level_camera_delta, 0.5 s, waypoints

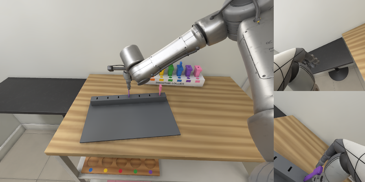R -43 416 559, 0 100 0, -9 0 100, 7, tips 16 32 134, 18 64 135, 7 48 77, -11 43 69. L -493 221 284, 0 100 0, 31 0 -95, 104, tips 9 10 133, 25 -112 135, 7 -113 135, -11 -113 131. Base. Head -18 39. Camera 1348, 0 63 77, 100 0 0

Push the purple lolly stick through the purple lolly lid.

R577447541500504500493t503528490i504472488m500500494r500501494 L500499500500500500500 B500500500 E501500
